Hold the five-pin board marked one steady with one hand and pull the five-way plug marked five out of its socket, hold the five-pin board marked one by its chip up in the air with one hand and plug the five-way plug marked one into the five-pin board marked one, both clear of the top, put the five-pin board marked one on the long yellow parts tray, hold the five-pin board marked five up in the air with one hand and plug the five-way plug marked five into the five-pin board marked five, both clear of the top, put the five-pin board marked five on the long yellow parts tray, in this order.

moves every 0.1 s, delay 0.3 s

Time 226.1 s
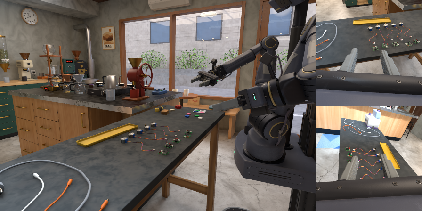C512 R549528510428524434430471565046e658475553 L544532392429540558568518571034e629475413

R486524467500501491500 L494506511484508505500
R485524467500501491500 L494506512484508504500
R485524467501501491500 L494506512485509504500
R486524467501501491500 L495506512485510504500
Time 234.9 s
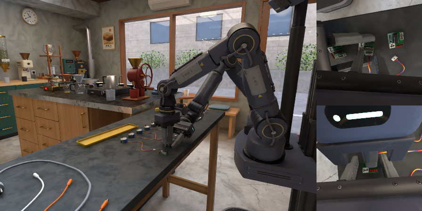C512 R511584446441553439428500570040e589496513 L511582447501600500430501428021e569481415

hold
hold
R502501500500500500490 L501500500
R502503500 L501502500
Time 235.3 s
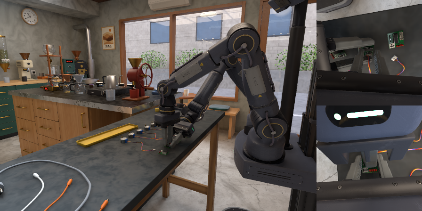C512 R511584446440552439429500570031e589496512 L511582447501600500430501428021e569481415

R502504500 L502504500499501501500
R502505500 L502505501
R502506500 L501505501
L500503500
L500503500500500500487
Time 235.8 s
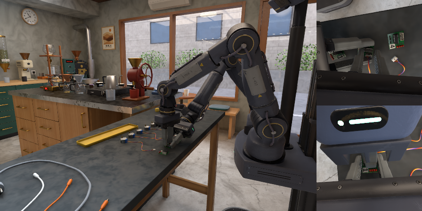C512 R511584446440552439429500570031e589496511 L511584447500600500430500429021e568482415

hold
hold
hold
hold
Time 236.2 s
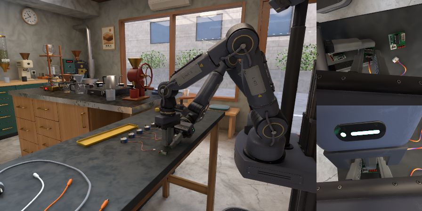C512 R511584446440551439429500570031e589496511 L511584447500600500430500429022e568482415

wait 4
L501502500
L501501500
L501499500
L501498500
L501496501
L501495501
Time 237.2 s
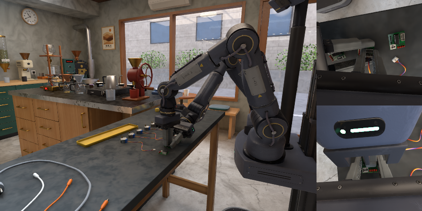C512 R511584446440551439429500570031e589496511 L511584447500600500430500429014e568482415

L501494501
L501493500
R501505500 L500492500
R501503500 L500493499
R501501500 L499496499
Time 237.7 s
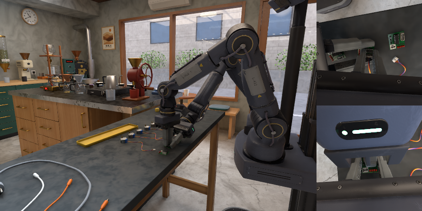C512 R511584446440551439429500570031e589496511 L511584447500600499430499429014e568482415

R502500500
hold
hold
R501500500500500500515 L502499501501498499500
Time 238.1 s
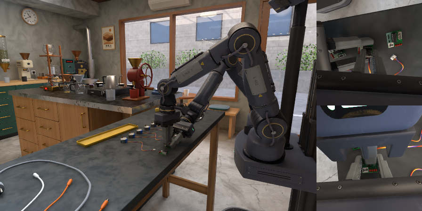C512 R511584446440552439429500570031e589496512 L510581446500600500430500429014e569481415

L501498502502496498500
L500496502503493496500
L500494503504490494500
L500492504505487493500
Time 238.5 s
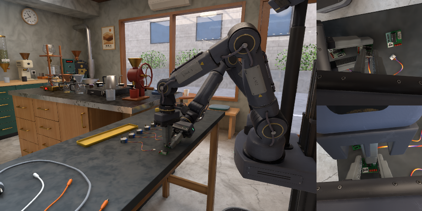C512 R511584446440552439429500570031e589496511 L510581447501600501431501427014e569481415

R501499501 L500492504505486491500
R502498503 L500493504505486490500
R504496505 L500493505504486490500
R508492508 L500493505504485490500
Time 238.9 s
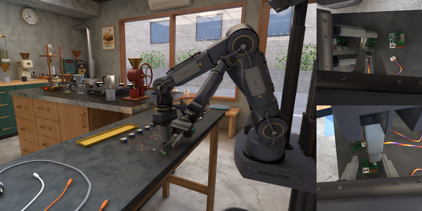C512 R511584445440552439429500570046e589496512 L510579448510599508445512418014e566483415

R512489511 L501494504504486490500
R514487513 L500495504503486490500
R514486513 L500495504502486489500
R511490510 L500496504502486488500
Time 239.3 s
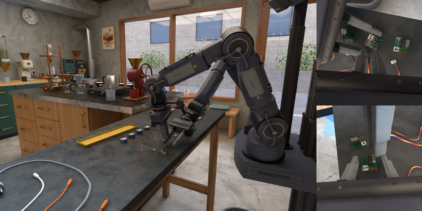C512 R513582448440552439429500570046e592492514 L509576450522596518467525409014e562485415

R507493506 L500497504502487488500
L500499504502487488500
R502498501 L500499504501487488500
L500500504501487488500
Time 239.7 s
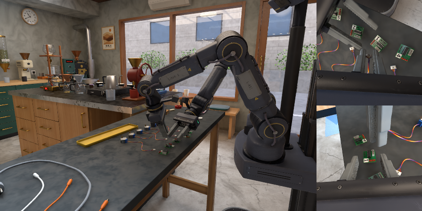C512 R518578453440552439429500570046e596488518 L509574451533590527492532405014e557489416

L500501505501488487500
L500502505500488486500
L500502504499488486500
L500503504499489486500
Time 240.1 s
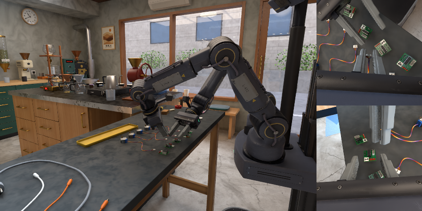C512 R518577453440552439429500570046e596488518 L508574453543582537516533407014e551493416

L500504504500490486500
L500505505499490486500
L500505504498490486500
L500505504498491485500
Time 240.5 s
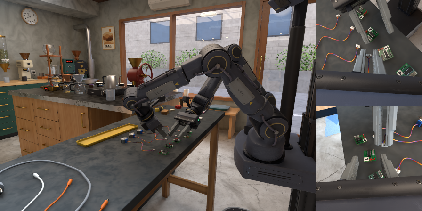C512 R518577453440552439429500570046e596488518 L508576455553572544539526412014e545500417

L500506504498491485500
L500507504498492486500
L500508504498493488500
L501507503499495491500
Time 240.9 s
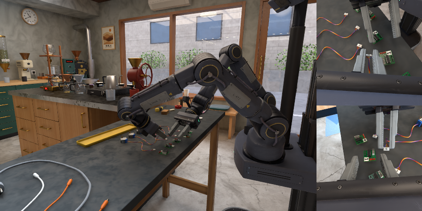C512 R518577453440552439429500570046e596488518 L507578456561560551556513418014e539507418

L501507502499497494500
L501505501
L501503500
hold
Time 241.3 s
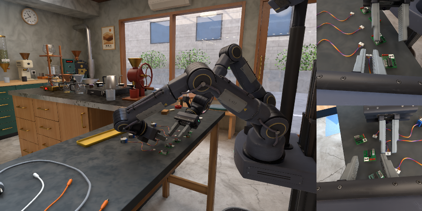C512 R518577453440552439429500570046e596488518 L507582458566551556564501423014e535513418

L501500501500499500500
hold
hold
L501500500
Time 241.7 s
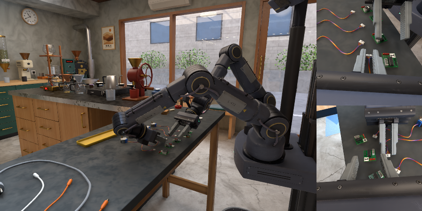C512 R518577453440552439429500570046e596488518 L506583458566550556565500424014e535513418

L501502500
L500503499
L498502497
L498502497
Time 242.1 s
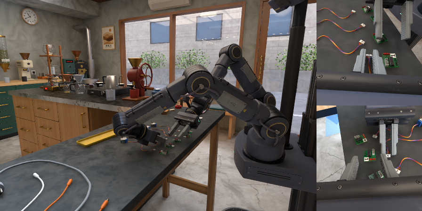C512 R518577453440552439429500570046e596488518 L506584458565550557566500424014e535514418

L498502498499500501513
L499502498499500501500
hold
L500502499
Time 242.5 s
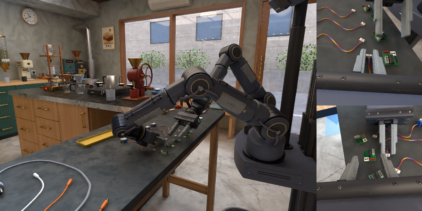C512 R518577453440552439429500570046e596488518 L505584457566549557565500424014e534515418

hold
hold
hold
hold
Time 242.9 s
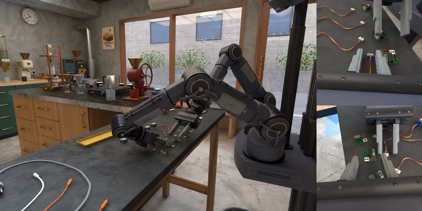C512 R518577453440552439429500570046e596488518 L505585456566549556565500424026e534516418

R501496503499501499500 L499499501
R502492505498503498500 L499495500
R503486509497506497500 L499490499
R504479512496509496500 L500485499
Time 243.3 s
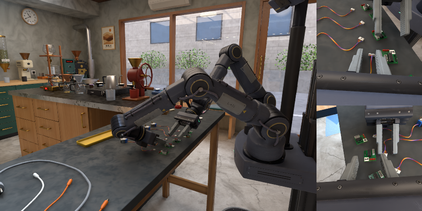C512 R518577453440553439429501570046e596488519 L505585456566549556565500424027e534516418

R504474516495511494500 L500485498499497501500
R504471518493512493500 L501486498498494501500
R504470518493513494500 L502490497496490502500
R504470518493513494500 L503494497495487503500
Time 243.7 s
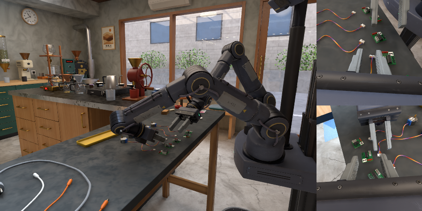C512 R519569459437553444439510579046e603483524 L504580456565551557567500425027e536513418

R505473516493512495500 L505497496495484503500
R504479514495510496500 L505499497495483502500
R503484509496507497500 L505499496495483502500
R501489507497505498500 L505498497495483503500
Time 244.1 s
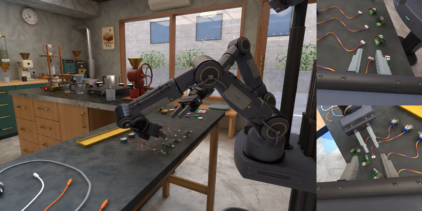C512 R520556467431554451456524587046e613477530 L505577454551556565579498439027e543503414

R501495504 L505498496496483503500
L505498496497482502500
L505499496497482501500
L505499497497482502500
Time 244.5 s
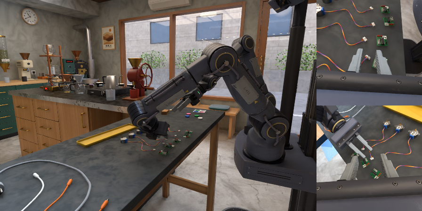C512 R521551469429554454464529589046e617476531 L507577452531563571593497462027e553494411

L505498497498483502500
L505498496499482502500
L505499496500482502500
L505499496500482501500
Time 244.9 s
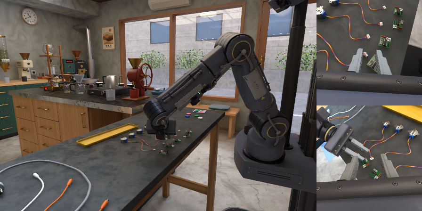C512 R521552469430554454464529589046e617476531 L509577451509566575599498489027e563487409

L505498496501482501500
L505498496501483502500
L505498496501483502500
L505498497503482502500
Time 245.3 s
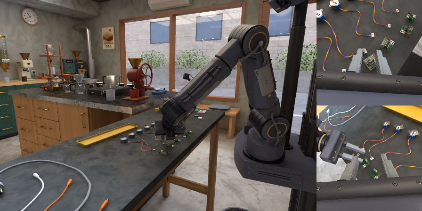C512 R521552469430554454464529589046e617476531 L510576449487565575599500517027e573482408

L505498497503482502500
L505499496503483502500
L505499496504483502500
L505499496505483503500
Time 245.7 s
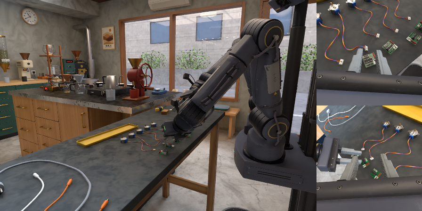C512 R521552469430554454464529589046e617476531 L512576447465562570590502543027e582478407

L504500498505485503500
L502502499504487502500
L501505501503490501500
L500508502502494501500
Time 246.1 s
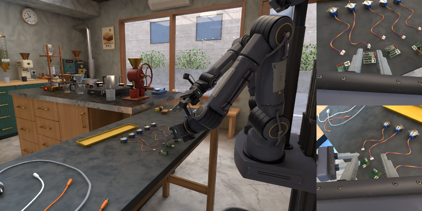C512 R521552469429554454464529589046e617476531 L514576445446556563577501564027e587477407

L499507502501497501500
L499505502
L500502502
hold
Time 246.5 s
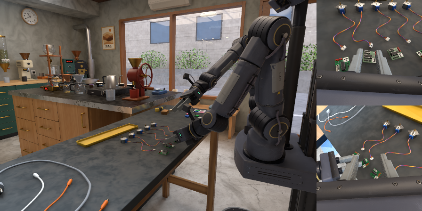C512 R521552469430554454464529589046e617476531 L513579446439553559570500572027e583478406

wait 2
L499501501
L498503502
L498506503
L499507503
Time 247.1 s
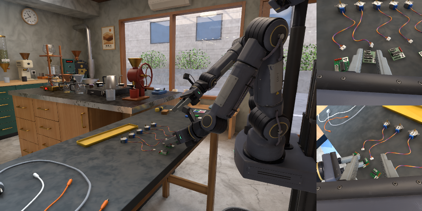C512 R521552469429554454464529589046e617476531 L513580446439553559570500572027e582478406

L500506502
L501503501
L501501500
hold
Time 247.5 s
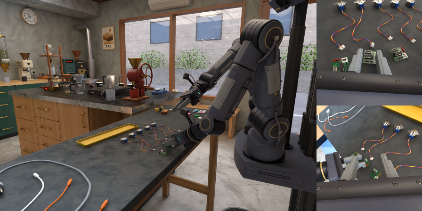C512 R521552469429554454464529589046e617476531 L512583447439553559570500572027e577480406

hold
L501501500500500499489
hold
hold
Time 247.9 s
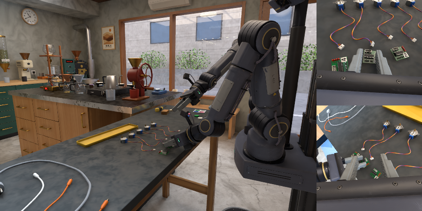C512 R521552469429554454464529589046e617476531 L511583447439553559570500572027e577480406

hold
hold
hold
L501499500499500500495
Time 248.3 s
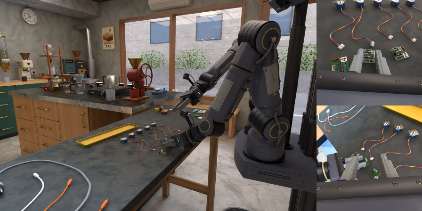C512 R521552469429554454464529589046e617476531 L511584447440553560570499572020e577480406

hold
hold
L502497501
L502493501
L501488501501500499500
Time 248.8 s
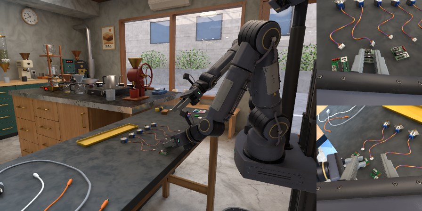C512 R521552469429554454464529589046e617476531 L511584447440553559570500571020e577480406

L500485502501501498500
L498483505502503496500
L497482507503505493500
L495483509503506489500
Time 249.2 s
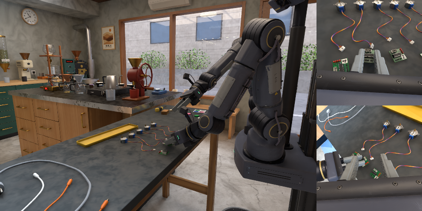C512 R521552469429554454464529589046e617476531 L511580447441554560570498571020e582478407

L495485510504507487500
L494485510504507486500
L495485510503507486500
L495486511503507486500
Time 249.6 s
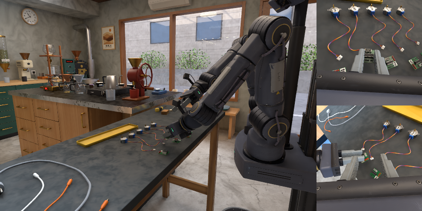C512 R521552469429554454464529589046e617476531 L509573451455558567575484564020e585477407

R501499500 L495486511503507486500
R497502498 L495486510503507486500
R493505496 L495485510502507486500
R489509492 L495487509501506487500
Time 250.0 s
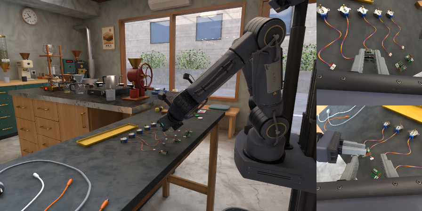C512 R521552469429554454464529589046e617476531 L506567455475563574576465555020e580478409

R485512489 L496489508501505489500
R484513489 L498492506501503492500
R486510491 L499495504501502496500
R490507494 L501496502500501498500
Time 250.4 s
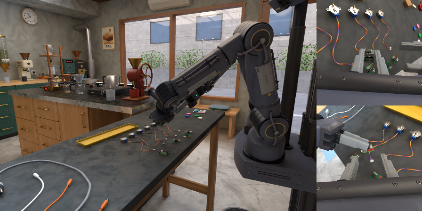C512 R515556466430554454464529589046e611478526 L503561459495564577572449547020e572481411

R494504497
R499501499
R501499500
hold
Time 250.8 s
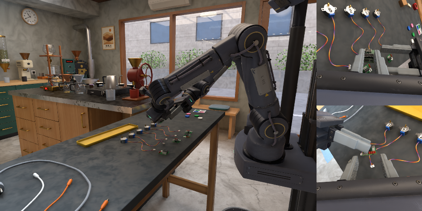C512 R510560463430554454464529589046e606481523 L503560460499564577570446546020e571481411

hold
R499501499
R496503497
R493506494499501499500
R490508493
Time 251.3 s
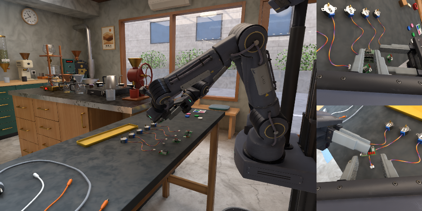C512 R510560462429554454464529589046e605482522 L503560460499564577570446546020e571481411

R490507493
R492507495
R495504496499500500500 L501499501
R497501498
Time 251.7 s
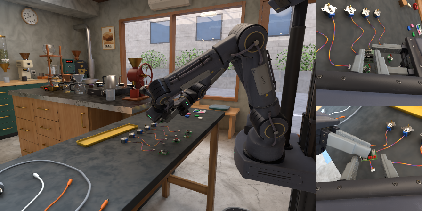C512 R505563459430554454465530589046e601485519 L503560460499564577570446546020e571481411

hold
hold
R502499501500500500478
hold
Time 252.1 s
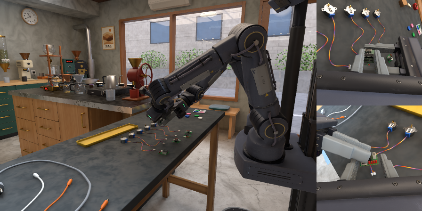C512 R503565458430554454465531589046e598486518 L503560460499564577570446546020e570481411

hold
R501500500
hold
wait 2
R501499500500500500490
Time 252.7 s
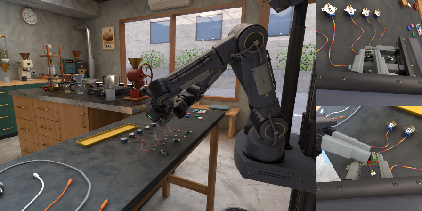C512 R503565458430554454465531589031e598486518 L503560460499564577570446546020e570482411

hold
hold
L502499501500500500510
L502499501500500500509
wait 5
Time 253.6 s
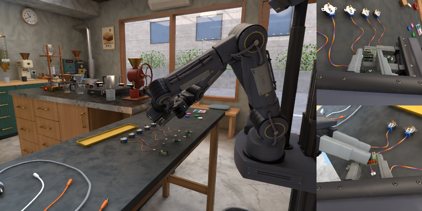C512 R503565458430554454465531589031e598486518 L503560460499564577570446546028e571481411

hold
R502500501 L500497499
R503501501 L498494499
R506502502 L497491498
R509504504500500499500 L497491499498499499495
R513504508500499498500 L499493501495497497500
R519504513500499497500 L503497504492495495500
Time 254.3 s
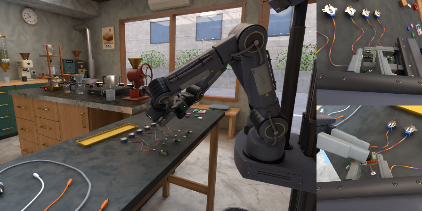C512 R504565458430554454465531589031e599486518 L502559459499564577570446546029e571481411

R524502518499498496500 L507503508490494493500
R528502522499498495500 L510508511488493492500
R530501525499497494500 L511511512486492492500
R530501523499497493500 L512510511486491493500
